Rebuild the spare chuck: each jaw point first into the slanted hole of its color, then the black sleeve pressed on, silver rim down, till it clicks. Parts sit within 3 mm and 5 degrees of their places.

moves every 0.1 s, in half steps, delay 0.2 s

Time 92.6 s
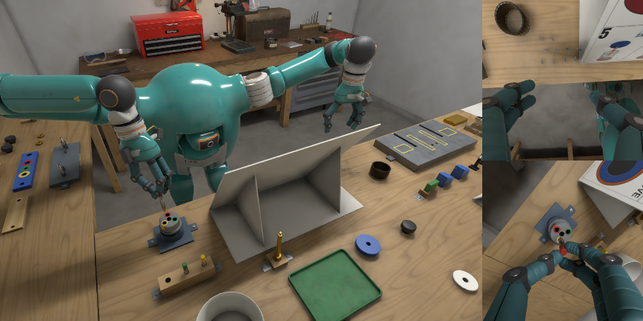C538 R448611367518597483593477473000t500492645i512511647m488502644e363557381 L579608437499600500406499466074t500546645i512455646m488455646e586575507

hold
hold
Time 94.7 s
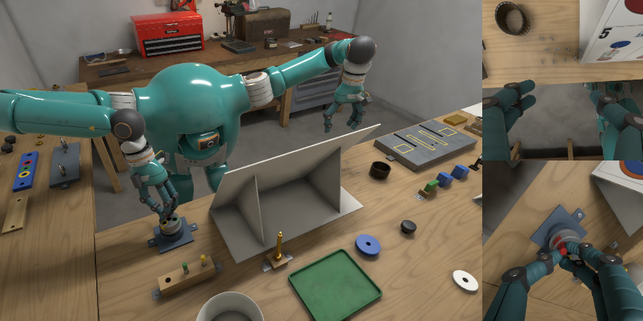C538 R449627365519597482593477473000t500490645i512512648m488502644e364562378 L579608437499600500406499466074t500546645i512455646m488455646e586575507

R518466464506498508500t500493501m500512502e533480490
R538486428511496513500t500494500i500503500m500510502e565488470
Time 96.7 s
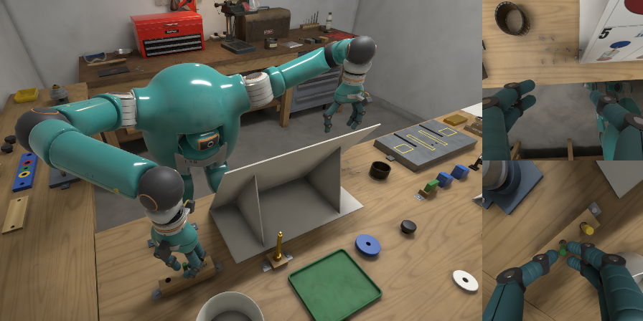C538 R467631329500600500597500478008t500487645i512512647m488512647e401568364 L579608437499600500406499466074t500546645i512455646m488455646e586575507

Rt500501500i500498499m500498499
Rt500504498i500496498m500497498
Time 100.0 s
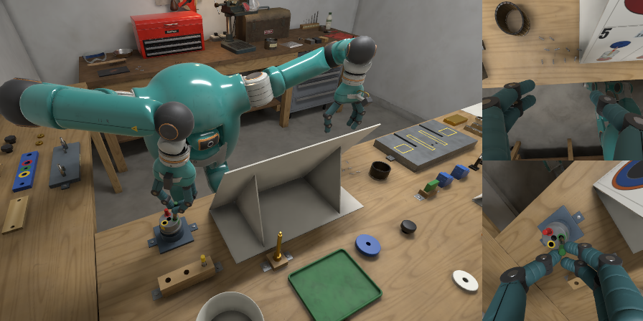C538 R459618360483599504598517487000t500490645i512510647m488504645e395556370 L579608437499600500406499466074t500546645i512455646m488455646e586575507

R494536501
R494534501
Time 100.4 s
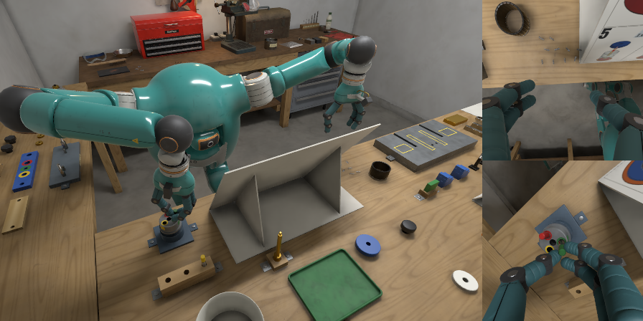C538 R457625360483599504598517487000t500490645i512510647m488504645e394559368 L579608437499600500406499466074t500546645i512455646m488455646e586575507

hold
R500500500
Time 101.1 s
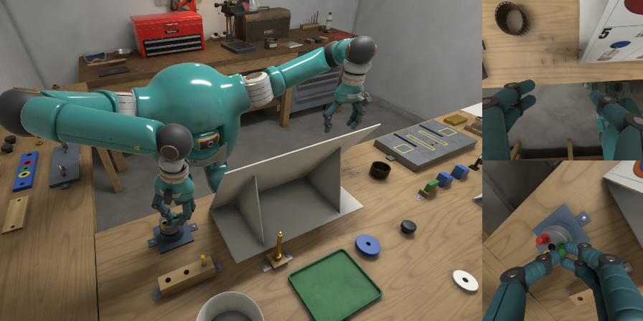C538 R456628360483598503598517487000t500490645i512509647m488504645e394559368 L579608437499600500406499466074t500546645i512455646m488455646e586575507

R502494499t500497499i500503499m500504500
R505476497t500496499i500504499m500505500
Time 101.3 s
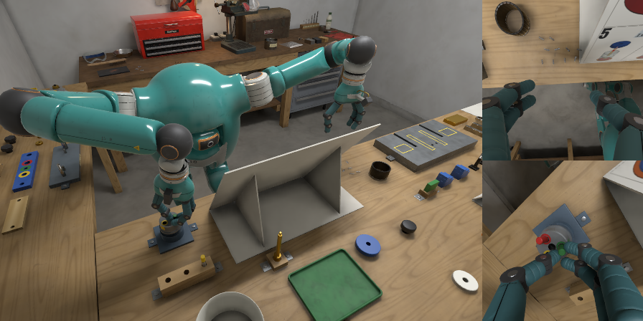C538 R456628360483598503598517487002t500488645i512511647m488505645e394559368 L579608437499600500406499466074t500546645i512455646m488455646e586575507

R513462494t500494500i500507500m500510501
R525466474500496496500
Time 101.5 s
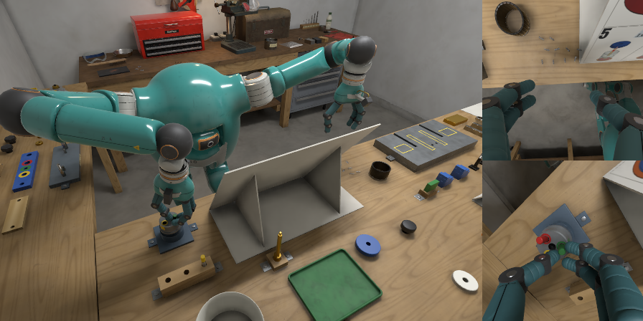C538 R457627360483598503598517486006t500487645i512512646m488507645e394558368 L579608437499600500406499466074t500546645i512455646m488455646e586575507

R540480449499494489500m500507501
R549494431498494487500i500501500m500504501e536512491
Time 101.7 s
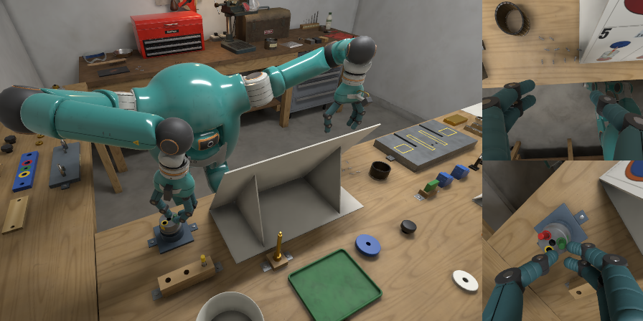C538 R458622359483599503598517487014t500483645i512516646m488512645e396558369 L579608437499600500406499466074t500546645i512455646m488455646e586575507

R552502425497492486500e542514490
R554504424497492486500e544522490
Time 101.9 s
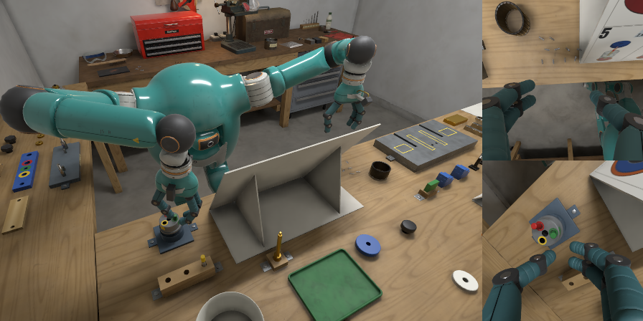C538 R463621352488599503599512489018t500482645i512518647m488516646e400559368 L579608437499600500406499466074t500546645i512455646m488455646e586575507

R551508426497492486500e544526490
R537528444496494488500e531524491
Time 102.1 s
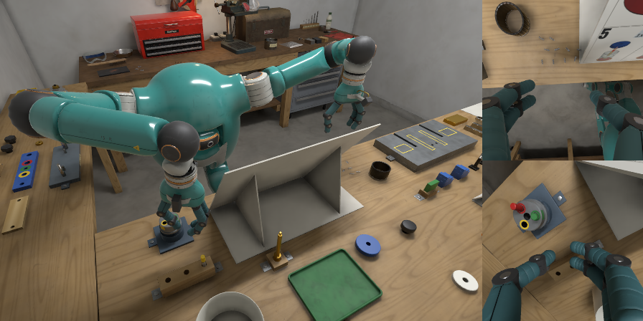C538 R469621344493600502599507492019t500482645i512518647m488517646e405561366 L579608437499600500406499466074t500546645i512455646m488455646e586574507

R523544466496496493500e520526490
R511548486
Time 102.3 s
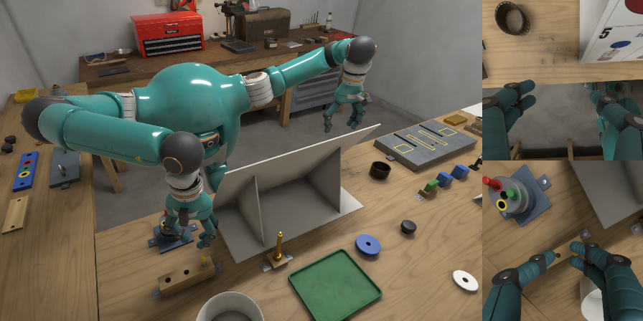C538 R475622336498600501600502495019t500482645i512518647m488517646e409564365 L579608437499600500406499466074t500546645i512455646m488455646e586575507

R503538496499500498500
R500522500
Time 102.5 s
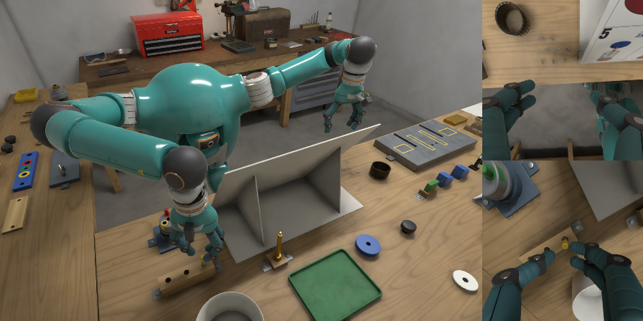C538 R477627333499600501600501496019t500482645i512518647m488517646e410567364 L579608437499600500406499466074t500546645i512455646m488455646e586575507

hold
hold
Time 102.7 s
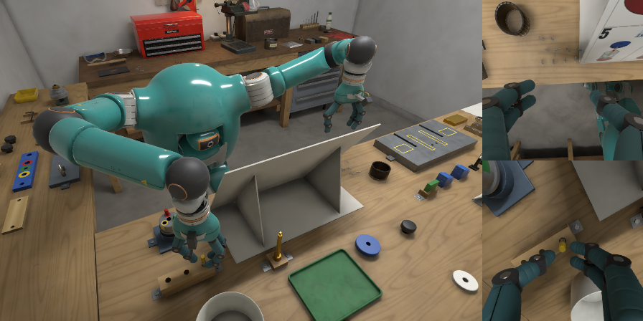C538 R477631333500600500600500496019t500482645i512518647m488517646e409568364 L579608437499600500406499466074t500546645i512455646m488455646e586575507

hold
Rt500504500i500495500m500495500
R499498503
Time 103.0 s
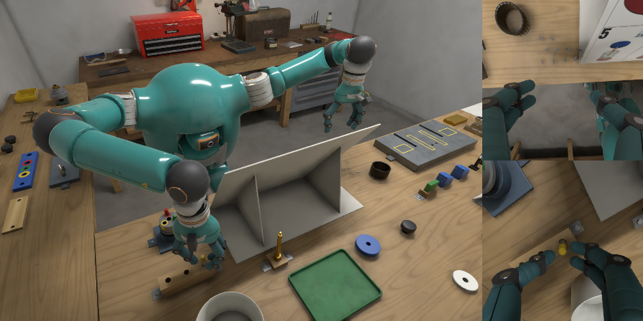C538 R477631333500600500600500496019t500482645i512518647m488517646e409568364 L579608437499600500406499466074t500546645i512455646m488455646e586575507

Ri500495500
Rt500504500i500495500m500495500
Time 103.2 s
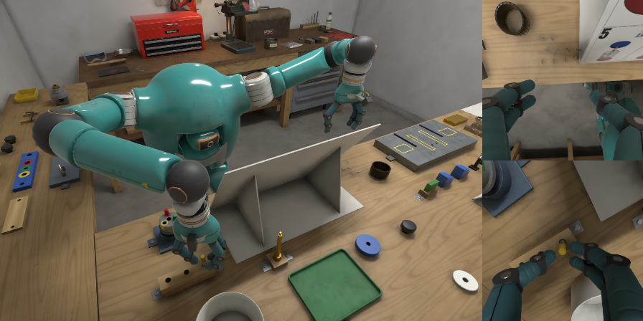C538 R477631333500600500600500496014t500484645i512515647m488514647e409568364 L579608437499600500406499466074t500546645i512455646m488455646e586575507

Rt500504500i500495500m500495500
Rt500504500i500495500m500495500
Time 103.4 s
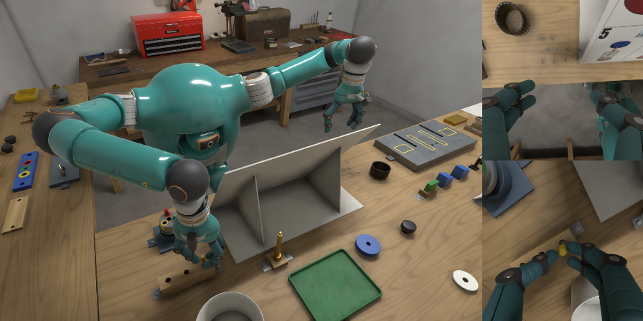C538 R477631334500600500600500496010t500486645i512513647m488512646e409568364 L579608437499600500406499466074t500546645i512455646m488455646e586575507

Rt500504500i500495500m500495500
Rt500499500i500500499m500495500
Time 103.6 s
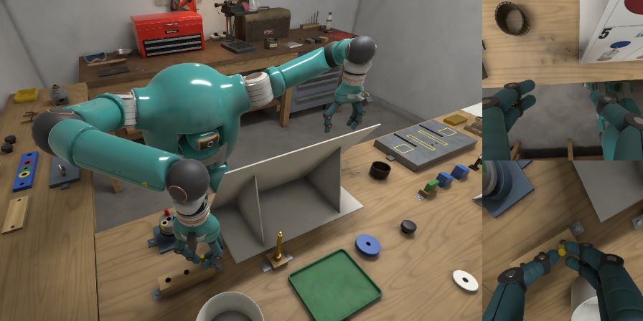C538 R477631334500600500600500496005t500488645i512510647m488509647e409568364 L579608437499600500406499466074t500546645i512455646m488455646e586575507

Rt500502499i500497498m500499499
Rt500506497i500494497m500497498
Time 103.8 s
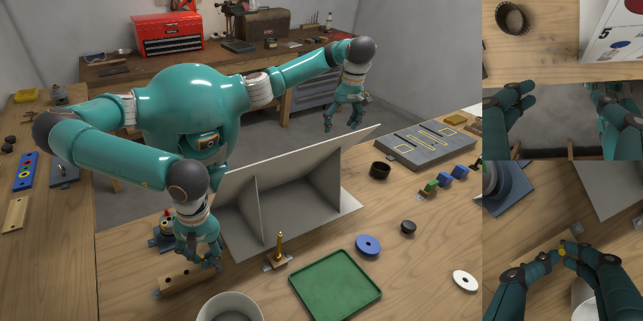C538 R477631334500600500600500496003t500488646i512510647m488507647e409568364 L579608437499600500406499466074t500546645i512455646m488455646e586575507

Rt500511496i500491497m500495497
R500496500t500510496i500491497
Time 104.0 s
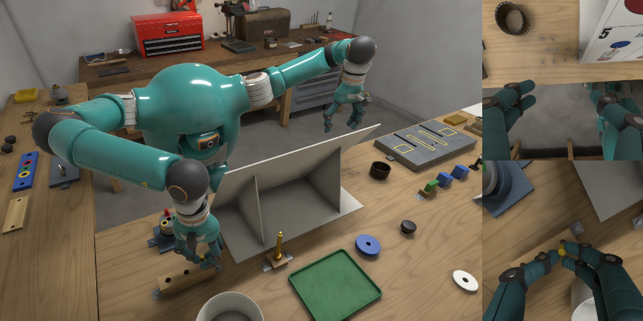C538 R477631334500600500600500496002t500489645i512510647m488505646e409568364 L579608437499600500406499466074t500546645i512455646m488455646e586575507

R500476500i500490496
R500452500i500488496m500497499
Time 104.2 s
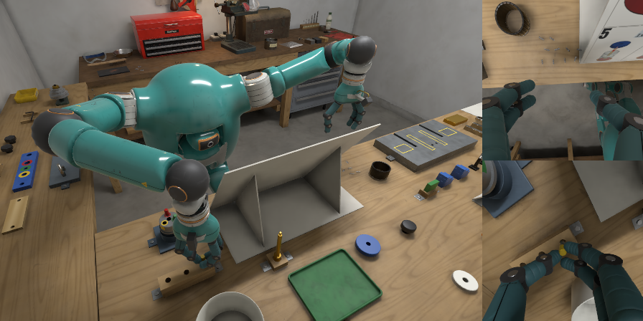C538 R477631334500600500600500496000t500491644i512510647m488502644e409568364 L579608437499600500406499466074t500546645i512455646m488455646e586575507

R501428502
R496414504500502500500e500460518
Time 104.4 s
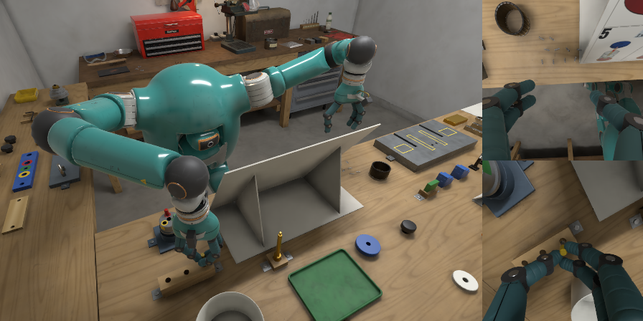C538 R477626333500600500600500495000t500491644i512510647m488502644e409566365 L579608437499600500406499466074t500546645i512455646m488455646e586575507

R473424518504510496500
R449448532510520493500
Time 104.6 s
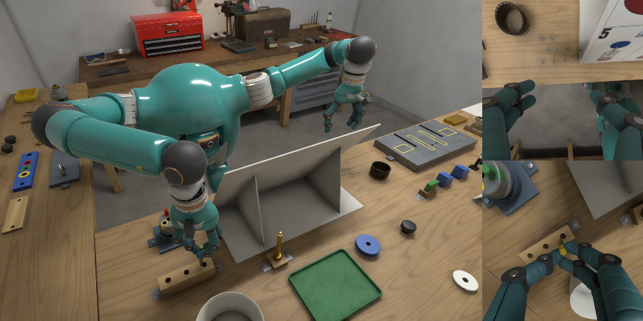C538 R476617334500600500600500495000t500491644i512510647m488501644e410562366 L579608437499600500406499466074t500546645i512455646m488455646e586575507

R433476540515526490500
R427490542514530488500
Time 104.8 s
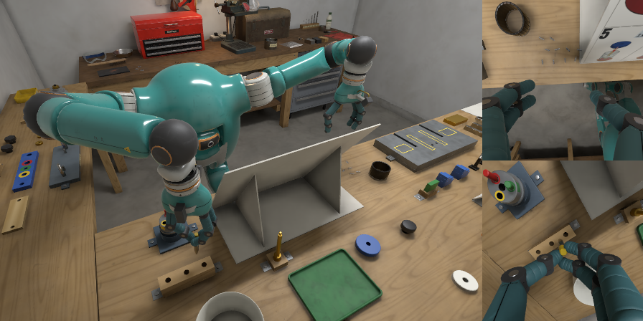C538 R471611337503600503599497488000t500491644i512510648m488501644e403560367 L579609437499600500406499466074t500546645i512455646m488455646e586575507

R426498545514530488500e395500518
R427500547514530488500e399500525
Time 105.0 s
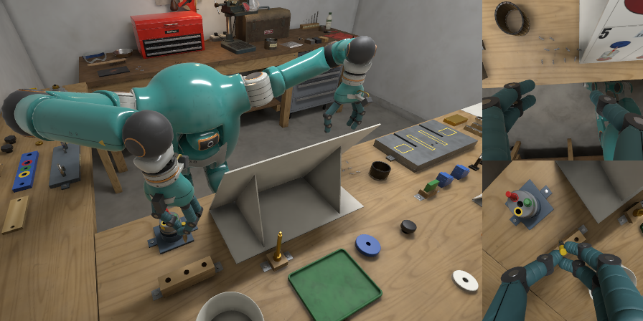C538 R464610342508599508597494477000t500491644i512510648m488501644e392560368 L579608437499600500406499466074t500546645i512455646m488455646e586575507

R432500543515528490500
R441502538513524491500
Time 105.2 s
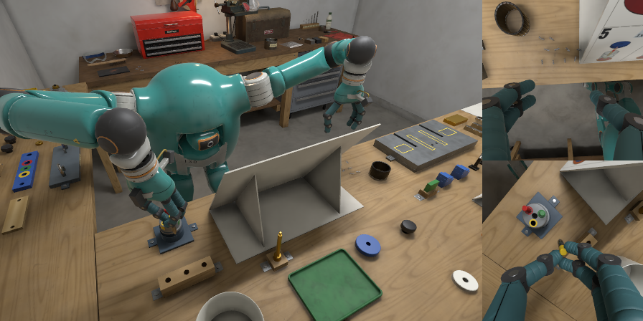C538 R454610349515598513592491463000t500491644i512510648m488501644e381559371 L579608437499600500406499466074t500546645i512455646m488455646e586575507

R459514529510518493500i500488494
R478522520507510496500
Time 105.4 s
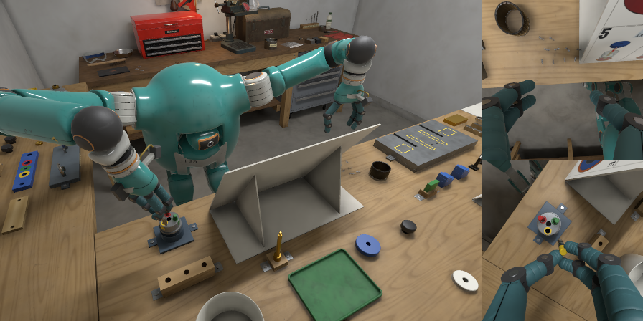C538 R449610352518597515589490457000t500491644i512510648m488501644e372561374 L579608437499600500406499466074t500546645i512455646m488455646e586575507

R491518509
hold
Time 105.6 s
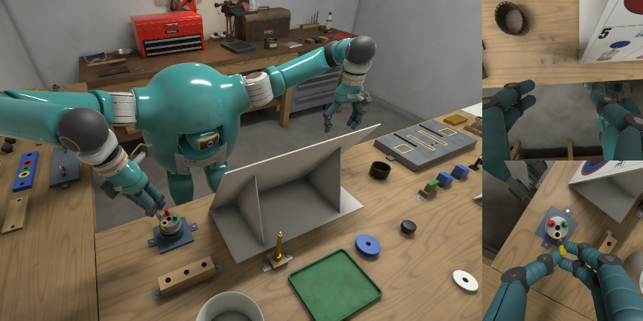C538 R447612354521596517587489452000t500491644i512510647m488501644e368562375 L579608437499600500406499466074t500546645i512455646m488455646e586575507

R500500500500500500500
hold
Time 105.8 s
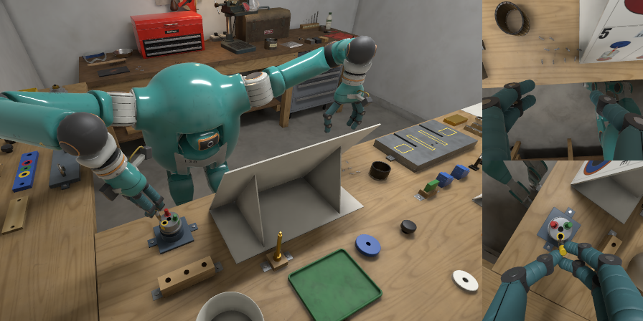C538 R446613355521596517587490452000t500491644i512510647m488501644e367563375 L579608437499600500406499466074t500546645i512455646m488455646e586575507

R500500500
R502506499502500499500
R502512499504500496500
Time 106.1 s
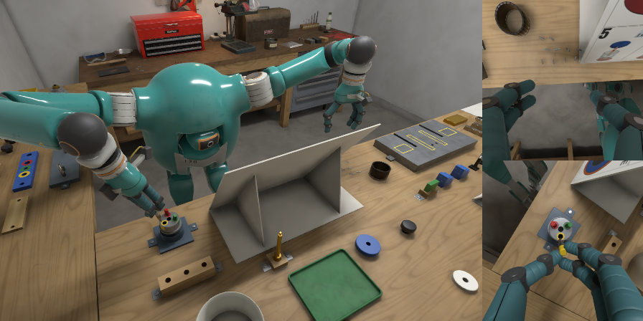C538 R447613355521596517587490452000t500491644i512510647m488501644e367563375 L579608437499600500406499466074t500546645i512455646m488455646e586575507

R503518501504500496500
R504520503503500496500
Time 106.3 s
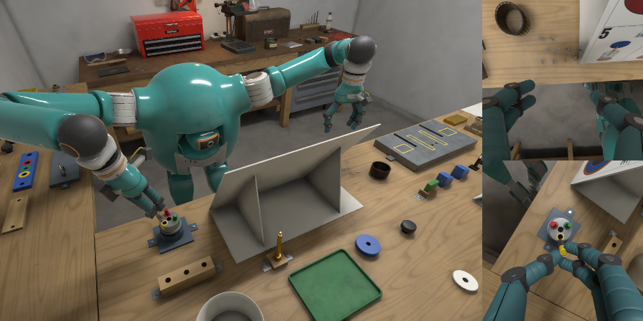C538 R447614355522596518587489452000t500491644i512510647m488501644e367563375 L579608437499600500406499466074t500546645i512455646m488455646e586575507

R504524504
R503528505
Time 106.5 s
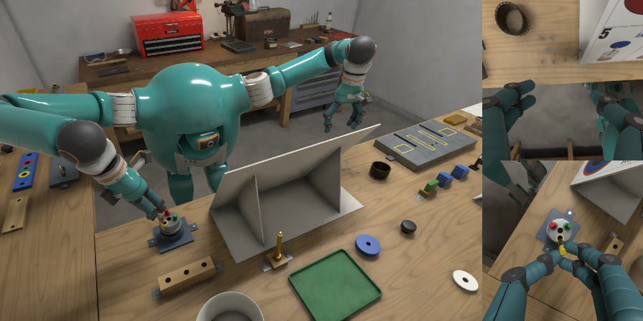C538 R447617355523595520587489452000t500491644i512510647m488501644e366564375 L579608437499600500406499466074t500546645i512455646m488455646e586575507

R503534505
R503540505e501506497
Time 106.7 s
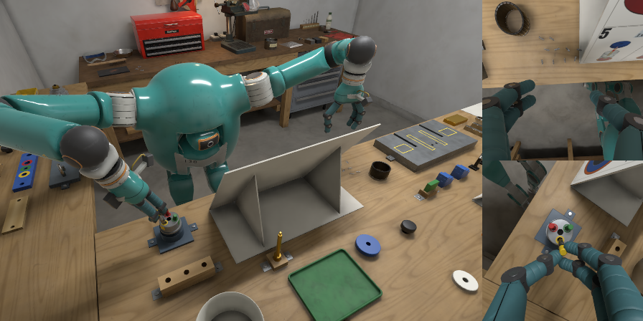C538 R448620355524595520587488452000t500491644i512510647m488501644e366565375 L579608437499600500406499466074t500546645i512455646m488455646e586575507

R505540506
R505532506
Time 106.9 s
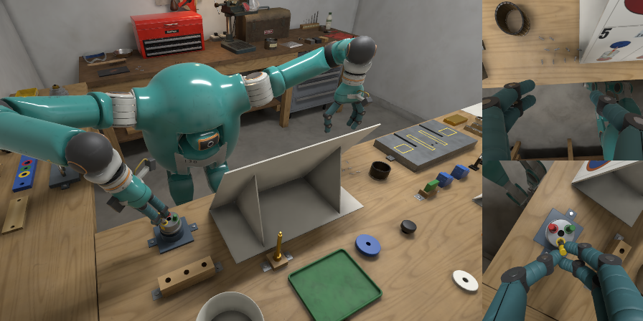C538 R448624356524595520587489452000t500491644i512510647m488501644e366566374 L579608437499600500406499466074t500546645i512455646m488455646e586575507

R502520504
R500506500
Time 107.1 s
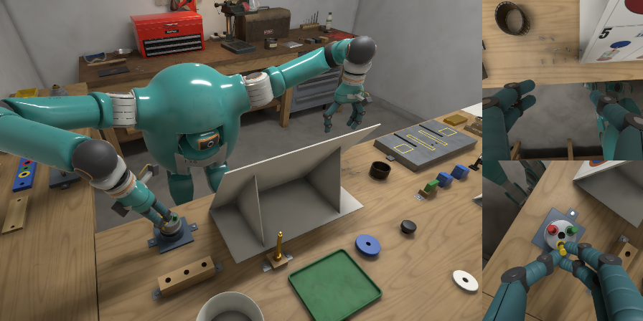C538 R448628357523595520587489452000t500491644i512510647m488501644e366567374 L579608437499600500406499466074t500546645i512455646m488455646e586575507

hold
hold
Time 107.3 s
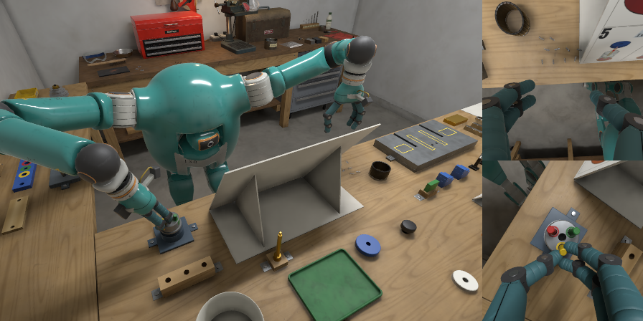C538 R449628357524595520587488452000t500491644i512510647m488501644e366567374 L579608437499600500406499466074t500546645i512455646m488455646e586575507

Rt500503499i500493498m500499500 L518508491
R499500498t500501500i500499500m500499500 L538514481
R501498497t500498500i500501500m500502500 L556522473
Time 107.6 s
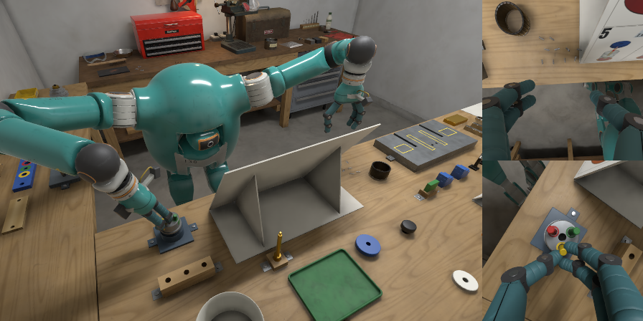C538 R449628357524595520587488452000t500491644i512510647m488501644e366567374 L579608437499600500406499466074t500546645i512455646m488455646e586575506

R499494498t500497500i500503500m500503500 L567526465
R497476495t500496499i500504499m500505500 L576530460
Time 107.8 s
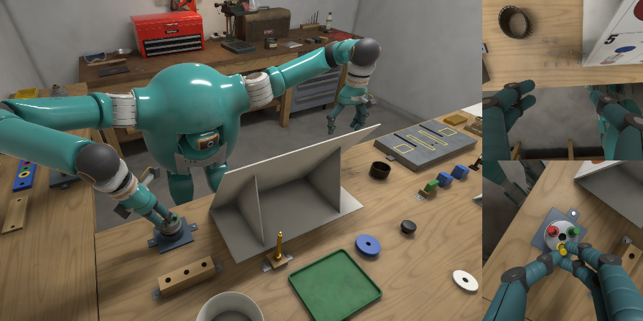C538 R448628357524595520587488452000t500491645i512511648m488501644e366567374 L584610434499600500406499466074t500546645i512455646m488455646e587574505

R492456493t500492500i500507499m500512501 L581532460501500497500
R475444490497500504500t500484501i500514500m500521502 L582532462
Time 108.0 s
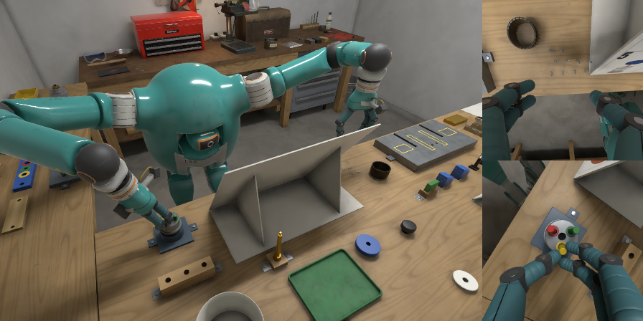C538 R448627357523595520587489452002t500489645i512512648m488503644e366567374 L592613430498600500406499466074t500546645i512455646m488455646e588574501

R456440488496500506500t500477501i500521500m500527502 L579534461
R434448488494500510500t500480501i500520500m500525502e469486527 L563544469
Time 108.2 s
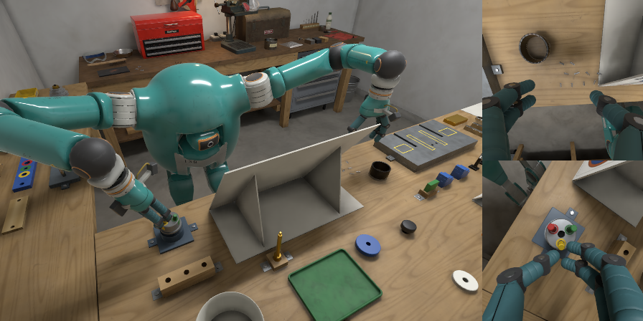C538 R447622356523595519587489452012t500484645i512516647m488509645e365565375 L600617426499600501406499466074t500546645i512455646m488455646e589574496

R417458490490500512500t500487500e459488534 L545552478498500496500
R409462491489498514500e455494535 L525548488
